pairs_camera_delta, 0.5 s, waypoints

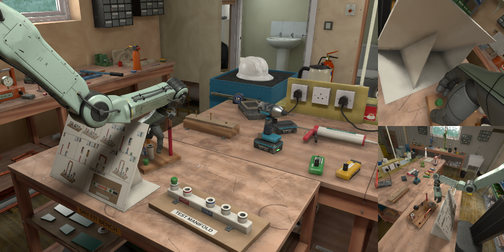R -149 92 1274, 9 90 43, -99 6 9, 43, tips 20 25 149, 31 87 150, 8 87 150, -13 48 80. Base. Camera 1516, -2 -93 -37

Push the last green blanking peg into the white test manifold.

position x=-23 y=+5 z=+35 rotation rx=+0.9 ry=-15.8 rz=-8.8 grip=+1 thumb thumb_x=+0 thumb_y=+0 thumb_z=+0 index index_x=+0 index_y=+0 index_z=+0 middle middle_x=+0 middle_y=+0 middle_z=+0 ring ring_x=+0 ring_y=+0 ring_z=+0 | base forward=+0 left=+0 turn_left=+0.0
